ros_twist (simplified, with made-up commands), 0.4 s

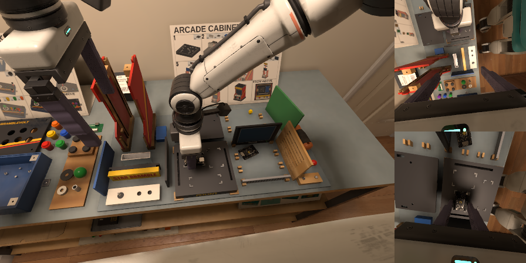R 401 -26 55, 0 0 -100, -100 3 0, 46. L 406 147 286, 0 0 -100, -100 4 0, 128. Base. Head -8 54. Camera 143 -10 547, 58 -8 -81, -14 -99 0

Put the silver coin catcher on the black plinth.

right_twist: {linear: {x: 0.038, y: -0.056, z: 0.122}, angular: {x: 0.00, y: 0.01, z: 0.84}}
right_gripper: {position: 0.046}
left_twist: {linear: {x: 0.004, y: 0.000, z: -0.026}, angular: {x: 0.00, y: 0.00, z: 0.00}}
left_gripper: {position: 0.128}
cmd_vel: {linear: {x: 0.000, y: 0.000}, angular: {z: 0.000}}
head: {pan: 0.00, tilt: 0.00}
